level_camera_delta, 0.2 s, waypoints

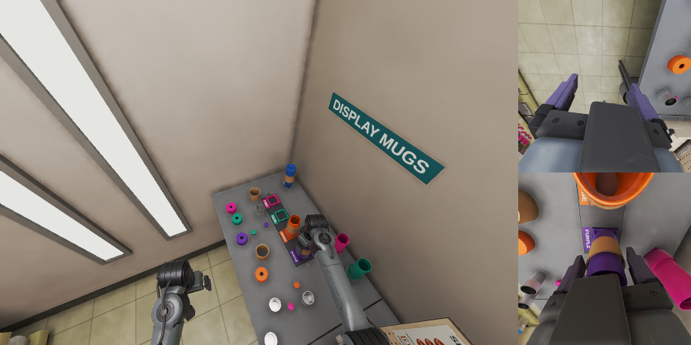R 212 871 334, 0 100 0, 81 0 58, 77. L -231 789 142, 0 100 0, 97 0 25, 94. Base. Head -15 48. Camera 1798, 0 75 67, 100 0 0

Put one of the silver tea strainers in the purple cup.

R500472501500497500500 L500500500
